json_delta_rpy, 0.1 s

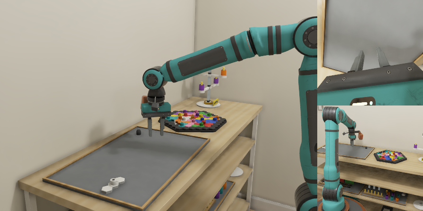R 664 -87 80, 0 -1 -100, 92 38 -1, 35. Camera 433 1058 511, 18 -95 -26, -98 -19 0

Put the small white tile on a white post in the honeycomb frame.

{"arm": {"position": {"x": 5.4, "y": 22.7, "z": 0.4}, "rotation": {"roll": 0.0, "pitch": 0.0, "yaw": -1.4}}}
